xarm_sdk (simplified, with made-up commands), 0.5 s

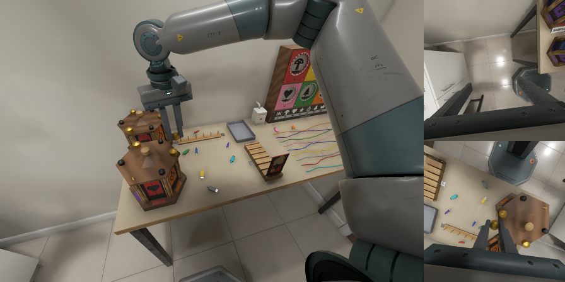R 532 -10 212, 0 0 -100, -25 97 0, 24. L 458 536 295, 0 0 -100, 0 -100 0, 128. Base. Head -16 42. Camera 135 -21 527, 71 -21 -67, -27 -96 0
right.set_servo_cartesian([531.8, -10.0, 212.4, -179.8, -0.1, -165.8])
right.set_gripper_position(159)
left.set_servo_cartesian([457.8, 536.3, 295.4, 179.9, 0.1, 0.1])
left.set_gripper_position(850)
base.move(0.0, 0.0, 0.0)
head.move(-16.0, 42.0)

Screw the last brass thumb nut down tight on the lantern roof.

right.set_servo_cartesian([516.8, 10.3, 220.6, -179.8, -0.2, -140.7])
right.set_gripper_position(1)
left.set_servo_cartesian([457.8, 536.1, 295.5, 180.0, 0.1, 0.1])
base.move(0.0, -0.1, 0.0)
